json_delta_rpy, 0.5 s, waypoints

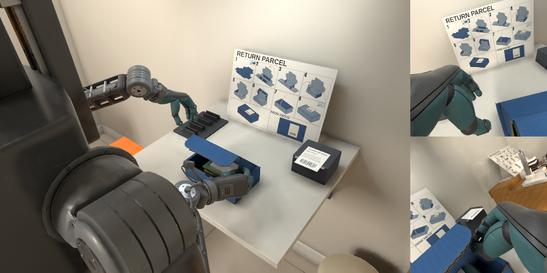R 479 -65 924, 85 35 -39, 42 -90 9, 0, tips 15 39 124, 21 55 125, 4 53 125, -12 51 121. L 513 181 996, 5 -33 -94, -99 -13 -1, 48, tips 15 -16 124, 21 -78 126, 4 -79 126, -13 -79 122. Base. Camera -43 -448 1525, 58 57 -58, 66 -74 -8

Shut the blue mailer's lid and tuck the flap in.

{"right": {"position": {"x": -0.8, "y": 1.2, "z": -2.3}, "rotation": {"roll": -0.1, "pitch": 0.4, "yaw": 0.5}, "thumb": {"thumb_x": 0.1, "thumb_y": 0.9, "thumb_z": 0.0}, "index": {"index_x": 0.0, "index_y": -2.1, "index_z": 0.0}, "middle": {"middle_x": 0.0, "middle_y": -1.1, "middle_z": -0.1}, "ring": {"ring_x": 0.0, "ring_y": 0.1, "ring_z": 0.0}}, "left": {"position": {"x": -29.2, "y": -90.8, "z": 18.2}, "rotation": {"roll": 14.2, "pitch": 16.1, "yaw": -9.2}, "grip": 0.60, "thumb": {"thumb_x": -0.2, "thumb_y": 5.0, "thumb_z": 0.0}, "index": {"index_x": 0.0, "index_y": -5.0, "index_z": 0.0}, "middle": {"middle_x": 0.0, "middle_y": -4.5, "middle_z": 0.0}, "ring": {"ring_x": 0.0, "ring_y": -4.5, "ring_z": 0.0}}}
